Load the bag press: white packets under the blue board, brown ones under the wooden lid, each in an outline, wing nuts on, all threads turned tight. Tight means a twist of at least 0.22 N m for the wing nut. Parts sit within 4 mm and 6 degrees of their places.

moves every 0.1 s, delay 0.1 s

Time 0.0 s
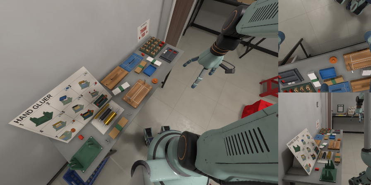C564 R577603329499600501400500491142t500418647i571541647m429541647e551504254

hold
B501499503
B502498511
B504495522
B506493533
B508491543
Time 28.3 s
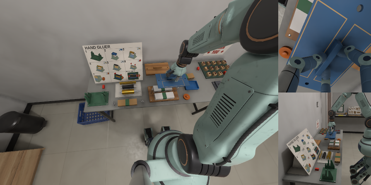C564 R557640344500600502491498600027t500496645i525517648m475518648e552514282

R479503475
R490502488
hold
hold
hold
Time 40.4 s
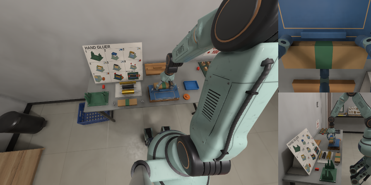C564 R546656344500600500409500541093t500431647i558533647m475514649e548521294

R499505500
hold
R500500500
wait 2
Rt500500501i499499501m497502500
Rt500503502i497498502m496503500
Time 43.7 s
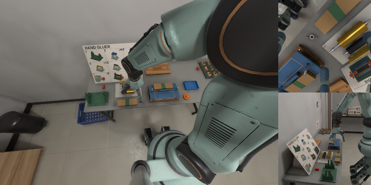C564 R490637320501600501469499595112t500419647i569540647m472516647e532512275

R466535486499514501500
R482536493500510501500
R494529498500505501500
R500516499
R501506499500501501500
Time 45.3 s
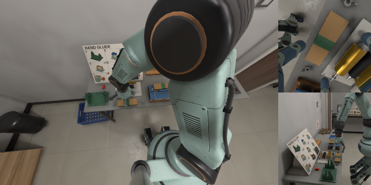C564 R475654313500600500492500600109t500455650i566538647m443533648e517521282

Rt500508497m493504499
hold
hold
R500508499500499500500t500502499
R499518498t500502499
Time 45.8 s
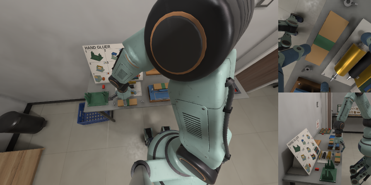C564 R475654313500600500492500600109t500464647i566538647m434538647e517521282

R499528498
R499533498500499500500
R499530499
R500523500
R500512500
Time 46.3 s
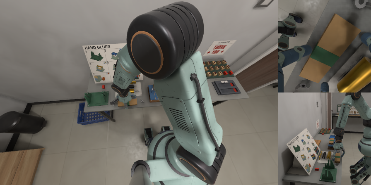C564 R475669312500600500491500600108t500466646i566538647m434538647e510529289

R500503500
hold
hold
Rt500506500i498499500m503498500
Rt500505501i496498501m505497501
Rt500505501i496498501m505497501
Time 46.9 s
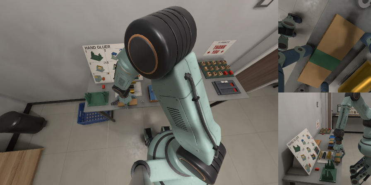C564 R475671312500600500491500600104t500469646i565537647m436537647e508531290

Rt500505501i496498501m505497501
Rt500506500m504497501
Rt500507499i497498500m504497501
Rt500509498m505496501
R500501500t500509497
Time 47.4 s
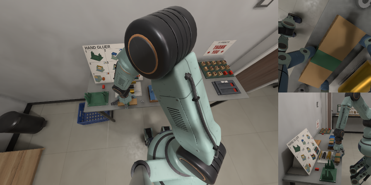C564 R475671312500600500491500600095t500474647i561537648m440535648e508531290

Rt500510497
Rt500510497i499497501m503496501
Rt500510497
hold
R500498500
R500489500
R500476500
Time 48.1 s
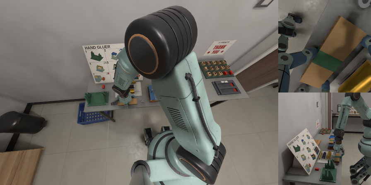C564 R475670312500600500491500600093t500477647i562538647m441537647e509531290

R501460500
R505448499
R516445494
R529451490
R545470488
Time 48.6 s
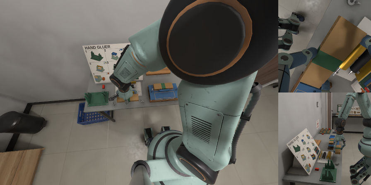C564 R480646311500600501491499600093t500477647i562538647m441537647e522517279

R558490489
R563499496
R565500503499499499500
R565500508
R565501513
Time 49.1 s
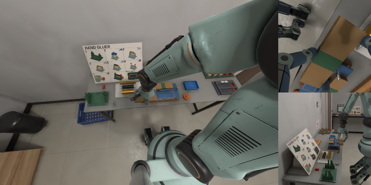C564 R512641309499600500490500599093t500477647i562538647m441537647e541508267

R563501519
R559502525
R552509529
R544517529
R527524520
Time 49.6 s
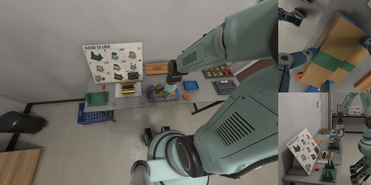C564 R543643321499600500490500599093t500477647i562538647m441537647e548508270

R510526508
R502517502
hold
hold
hold
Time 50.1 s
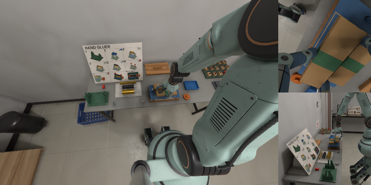C564 R548652324500600500490500599093t500477647i561538647m441537647e549513281

R500506500
R499512499
R499515499
R500514500
R500510501
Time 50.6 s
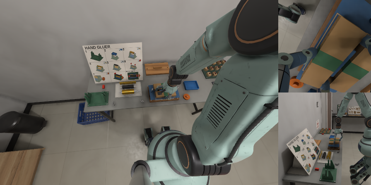C564 R548657324500600500490500599093t500477647i561538647m441537647e549515285

R500505500
hold
hold
hold
Rt500495499i497498502m503498502
Rt500496499
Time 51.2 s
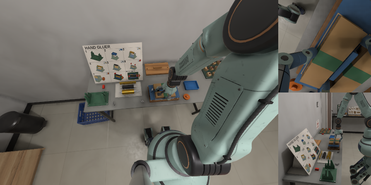C564 R548659324500600500490500599093t500477647i561538647m441537647e549517288

hold
Rt500495499i497498502m503498502
hold
Ri500500501m500500501
Rt500501501i504502500m496502500
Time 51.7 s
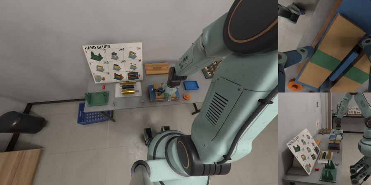C564 R548659324500600500490500599094t500469646i558536650m445535650e549517288

Ri506503498m494503498
Rt500503501i508503498m492503498
Rt500503500i508503497m492502498
Rt500503500i506502498m495501499
Rt500503500i505502499m496501499
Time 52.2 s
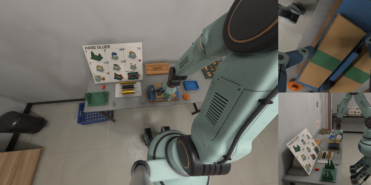C564 R548659324500600500490500599105t500472647i567540648m436538648e549517288

Rt500501500i503501499m497502499
Rt500502499
Rt500502499m497501500
R500499500t500501499m498501499
R500491500m498501500
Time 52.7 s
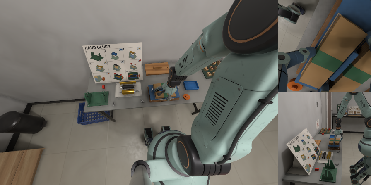C564 R548659324500600500490500599109t500474646i571541647m431540647e549517288

R500482500
R500475500m499501500
R500475500
R500485500
Rt500501500m499500499
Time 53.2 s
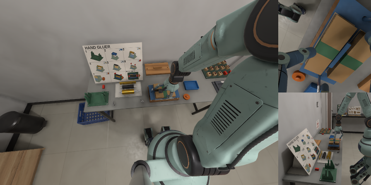C564 R548648324500600500490500599110t500475646i571541647m430542647e549512279

hold
R500500500
R500498502t500479501i494496500m506496500
R500492508i490494500m511493500
R499487517i490494500
